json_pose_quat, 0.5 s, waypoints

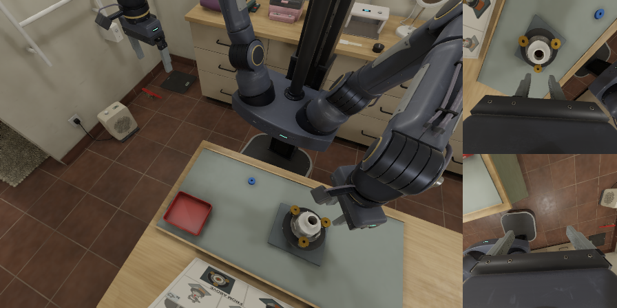R 381 -336 280, 0 0 -100, 0 -100 0, 110. L 474 296 183, 0 0 -100, -77 -64 0, 36. Base. Camera 722 190 662, -43 -32 -84, -57 82 -2
{"right": {"position": [0.381, -0.336, 0.280], "rotation": [0.000, -1.000, 0.001, 0.001], "gripper": 0.110}, "left": {"position": [0.474, 0.296, 0.183], "rotation": [0.001, 0.905, -0.425, -0.001], "gripper": 0.036}, "base": [0.000, 0.000, 0.000]}

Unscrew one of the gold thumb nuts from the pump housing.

{"right": {"rotation": [0.000, -1.000, 0.001, 0.000]}, "left": {"position": [0.474, 0.301, 0.132], "rotation": [0.001, 0.799, -0.602, 0.003]}, "base": [0.000, 0.000, -0.001]}
